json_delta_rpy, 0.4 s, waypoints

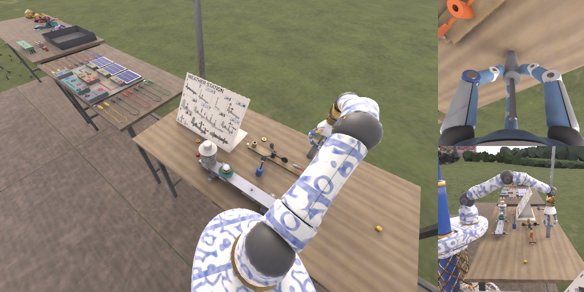R 429 -476 103, 0 0 -100, 92 -39 0, 30, tips 0 -21 147, 21 12 147, -20 12 147. Base. Head -14 50. Camera 14 132 756, 62 -16 -77, -25 -97 0

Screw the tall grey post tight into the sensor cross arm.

{"arm": {"position": {"x": 0.3, "y": 0.4, "z": 2.7}, "rotation": {"roll": 0.0, "pitch": 0.0, "yaw": 0.3}, "grip": 0.08, "thumb": {"thumb_x": 0.0, "thumb_y": 20.6, "thumb_z": -10.4}, "index": {"index_x": -25.1, "index_y": -14.6, "index_z": -14.8}, "middle": {"middle_x": 24.8, "middle_y": -15.0, "middle_z": -15.7}}, "head": {"pan": 0.2, "tilt": 0.0}}
